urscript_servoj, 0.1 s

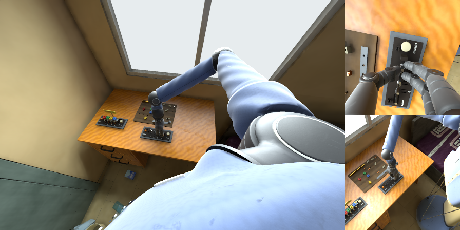R joints 78 40 -114 115 -65 -21 15, 572 -191 817, 0 0 -100, -84 55 0, 3, tips 0 -15 177, 15 13 179, -15 9 177. Torso joints 858. Base. Head -30 53. Camera 122 -44 1666, 52 -30 -80, -50 -87 0
servoj([1.3634, 0.7015, -1.9837, 2.0019, -1.1301, -0.3682, 0.2626])
rq_move(250)
set_thumb([0.000, -0.015, 0.177])
set_index([0.015, 0.013, 0.179])
set_middle([-0.015, 0.009, 0.177])
set_torso([0.858])
set_base([0.000, 0.000, 0.0000])
set_head([-0.5195, 0.9197])

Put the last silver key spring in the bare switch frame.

servoj([1.3560, 0.6980, -1.9970, 1.9915, -1.1085, -0.3779, 0.2519])
rq_move(255)
set_thumb([0.000, -0.011, 0.176])
set_index([0.015, 0.008, 0.177])
set_base([0.000, 0.000, -0.0001])
